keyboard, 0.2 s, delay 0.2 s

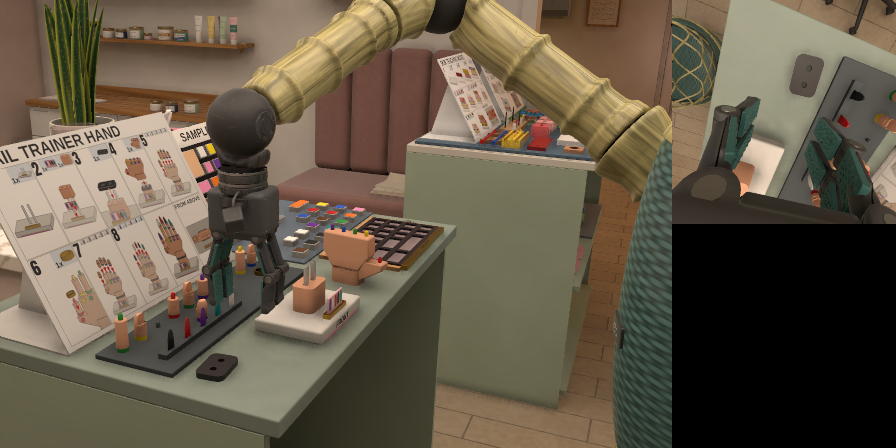R -114 390 911, 1 100 0, -94 1 34, 63. Camera 481, 1 30 95, 100 -2 0

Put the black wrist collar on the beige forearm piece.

> a12 f18 s15 q1
